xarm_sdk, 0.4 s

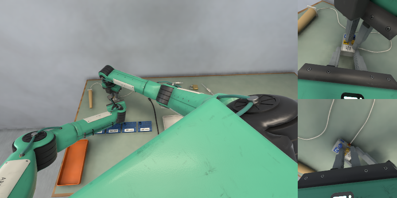R 702 -169 38, 1 0 -100, -84 -54 -1, 17. L 676 -154 19, 85 -19 -50, -22 -98 0, 34. Base. Head -35 54. Camera 117 -44 765, 48 -34 -81, -57 -82 0
right.set_servo_cartesian([701.7, -169.1, 38.0, -179.3, -0.1, -57.1])
right.set_gripper_position(129)
left.set_servo_cartesian([676.1, -153.7, 19.2, -179.9, -60.0, -12.7])
left.set_gripper_position(265)
base.move(0.0, 0.0, 0.0)
head.move(-35.0, 54.0)

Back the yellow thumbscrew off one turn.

right.set_servo_cartesian([702.0, -169.2, 37.8, -179.4, -0.1, -59.8])
right.set_gripper_position(0)
left.set_servo_cartesian([676.0, -153.6, 19.2, -180.1, -60.2, -12.6])
left.set_gripper_position(188)
